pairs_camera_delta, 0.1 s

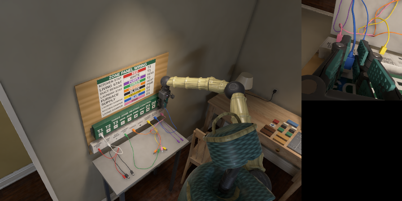R 97 37 1657, -7 76 65, -76 38 -53, 15. Camera 1332, 5 -78 -63

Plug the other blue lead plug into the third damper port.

position x=-3 y=-2 z=+2 rotation rx=+0.1 ry=-0.2 rz=+0.1 grip=-15
